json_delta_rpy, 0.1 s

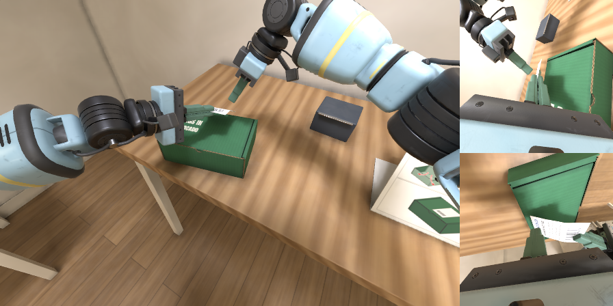R 656 -6 1019, 4 47 -88, -96 27 10, 0. L 581 56 1027, 58 -76 -28, -33 10 -94, 0. Base. Head 1 47. Camera 197 0 1299, 68 1 -74, 1 -100 0

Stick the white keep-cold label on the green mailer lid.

{"right": {"position": {"x": -0.4, "y": 3.7, "z": -1.9}, "rotation": {"roll": -0.5, "pitch": -0.4, "yaw": 0.0}}, "left": {"position": {"x": -0.4, "y": 0.4, "z": -3.8}, "rotation": {"roll": -0.1, "pitch": -0.2, "yaw": 0.5}}}
